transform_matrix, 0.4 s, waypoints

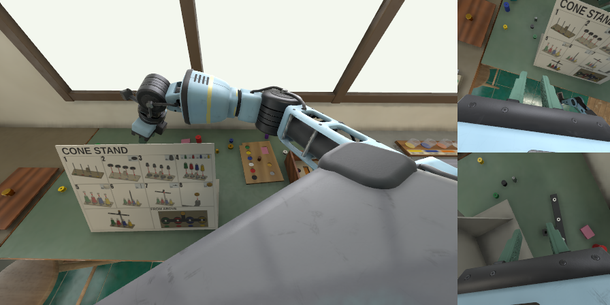R 624 17 985, 34 37 -87, 74 -67 0, 46. L 416 346 1124, 46 -21 -86, -43 -90 0, 26. Base. Head -30 50. Camera 153 -39 1362, 56 -32 -77, -50 -87 0
right matrix: 0.584 0.738 0.338 0.624 0.640 -0.675 0.368 0.017 0.499 0.001 -0.867 0.985; gripper: 0.046
left matrix: 0.779 -0.426 0.460 0.416 -0.369 -0.905 -0.214 0.346 0.508 -0.003 -0.861 1.124; gripper: 0.026
base: 0.000 0.000 0.000
head: -0.525 0.873

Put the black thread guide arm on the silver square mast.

right matrix: 0.596 0.726 0.342 0.638 0.630 -0.687 0.361 -0.004 0.497 0.000 -0.868 0.867
left matrix: 0.779 -0.426 0.460 0.416 -0.369 -0.905 -0.214 0.347 0.508 -0.003 -0.862 1.124
